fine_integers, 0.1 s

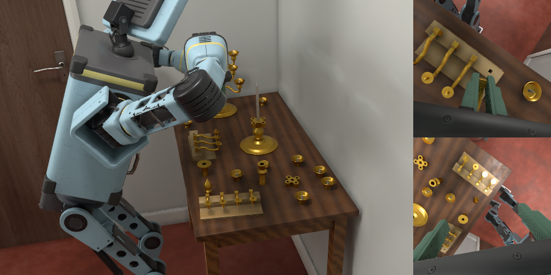R 338 -149 383, 0 0 -100, -70 -71 0, 110. L 350 328 126, -40 -16 -90, -37 93 0, 11. Base. Camera 179 -1474 1055, 9 86 -50, 99 -15 -8
33781,-14945,38302,-29036,11962,-50,11000,34956,32823,12603,5076,-26490,1130,1127,0,0,0

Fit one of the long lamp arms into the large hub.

33785,-14949,38322,-29035,11963,-48,11000,38254,31693,14808,9221,-25609,2123,0,-10,-7,0
